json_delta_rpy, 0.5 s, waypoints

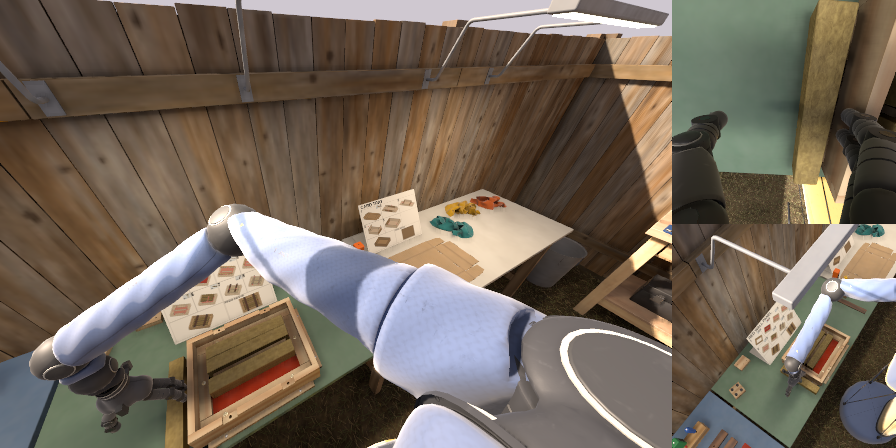R 581 356 81, 0 0 -100, 1 -100 0, 150, tips 0 -87 177, 15 86 178, -15 86 178. Base. Camera 135 -41 936, 71 -38 -60, -47 -88 0

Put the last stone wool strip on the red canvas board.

{"arm": {"position": {"x": 0.0, "y": 0.2, "z": -17.5}, "rotation": {"roll": 0.1, "pitch": -0.2, "yaw": 0.0}, "thumb": {"thumb_x": 0.0, "thumb_y": -0.9, "thumb_z": -0.3}, "index": {"index_x": 0.0, "index_y": -0.5, "index_z": -0.1}, "middle": {"middle_x": 0.0, "middle_y": 0.3, "middle_z": -0.2}}}
